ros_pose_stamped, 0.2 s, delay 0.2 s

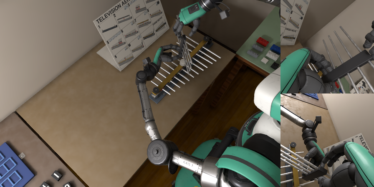R 537 -135 1112, -1 0 -100, 65 76 -1, 30, tips 15 24 124, 24 69 125, 6 69 125, -10 41 66, -21 39 60. L 546 -129 996, -63 -77 1, -77 63 0, 18, tips 15 -29 124, 24 -62 125, 7 -63 125, -10 -43 56, -22 -42 51. Base. Camera 232 502 1835, 32 -37 -87, -75 -66 0
right_pose: {position: {x: 0.5369, y: -0.1352, z: 1.1119}, orientation: {x: -0.345, y: -0.939, z: 0.002, w: 0.003}}
right_gripper: {position: 0.0302}
right_thumb: {thumb_x: 0.0149, thumb_y: 0.0241, thumb_z: 0.1245}
right_index: {index_x: 0.0238, index_y: 0.0691, index_z: 0.1253}
right_middle: {middle_x: 0.0063, middle_y: 0.0694, middle_z: 0.1253}
right_ring: {ring_x: -0.0097, ring_y: 0.0407, ring_z: 0.0656}
right_little: {little_x: -0.0208, little_y: 0.0386, little_z: 0.0596}
left_pose: {position: {x: 0.5456, y: -0.1295, z: 0.9956}, orientation: {x: 0.303, y: -0.637, z: 0.303, w: 0.641}}
left_gripper: {position: 0.0183}
left_thumb: {thumb_x: 0.0146, thumb_y: -0.0290, thumb_z: 0.1241}
left_index: {index_x: 0.0240, index_y: -0.0620, index_z: 0.1254}
left_middle: {middle_x: 0.0070, middle_y: -0.0626, middle_z: 0.1254}
left_ring: {ring_x: -0.0103, ring_y: -0.0432, ring_z: 0.0557}
left_little: {little_x: -0.0219, little_y: -0.0415, little_z: 0.0510}
base: {forward: 0.0000, left: 0.0000, turn_left: 0.000}

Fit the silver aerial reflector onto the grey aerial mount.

right_pose: {position: {x: 0.5368, y: -0.1344, z: 1.0894}, orientation: {x: -0.345, y: -0.939, z: 0.004, w: -0.001}}
right_gripper: {position: 0.0300}
right_thumb: {thumb_x: 0.0148, thumb_y: 0.0238, thumb_z: 0.1245}
right_middle: {middle_x: 0.0063, middle_y: 0.0689, middle_z: 0.1248}
right_ring: {ring_x: -0.0097, ring_y: 0.0407, ring_z: 0.0654}
right_little: {little_x: -0.0209, little_y: 0.0387, little_z: 0.0597}
left_pose: {position: {x: 0.5453, y: -0.1294, z: 0.9959}, orientation: {x: 0.303, y: -0.637, z: 0.303, w: 0.641}}
left_gripper: {position: 0.0036}
left_thumb: {thumb_x: 0.0180, thumb_y: -0.0541, thumb_z: 0.1146}
left_index: {index_x: 0.0217, index_y: -0.0490, index_z: 0.1207}
left_middle: {middle_x: 0.0060, middle_y: -0.0512, middle_z: 0.1209}
left_ring: {ring_x: -0.0104, ring_y: -0.0435, ring_z: 0.0556}
left_little: {little_x: -0.0215, little_y: -0.0415, little_z: 0.0509}
base: {forward: 0.0001, left: -0.0001, turn_left: 0.000}
